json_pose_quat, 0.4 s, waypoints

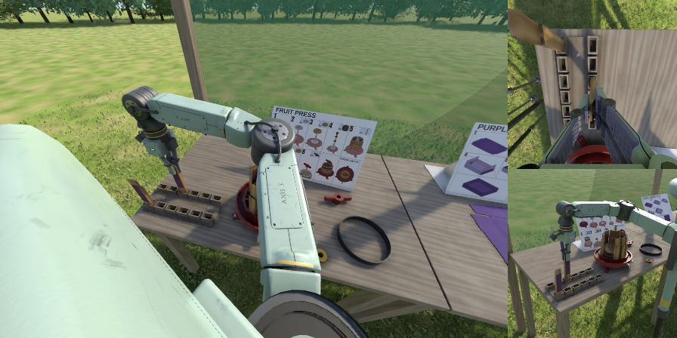R 386 562 920, 0 0 -100, 91 41 0, 7. Base. Camera 220 52 1352, 56 45 -70, 62 -78 0
{"arm": {"position": [0.386, 0.562, 0.920], "rotation": [0.000, 0.541, 0.841, 0.001], "gripper": 0.007}, "base": [0.000, 0.000, 0.000]}

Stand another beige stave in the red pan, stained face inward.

{"arm": {"position": [0.402, 0.531, 0.978], "rotation": [0.000, 0.439, 0.899, 0.002], "gripper": 0.000}}
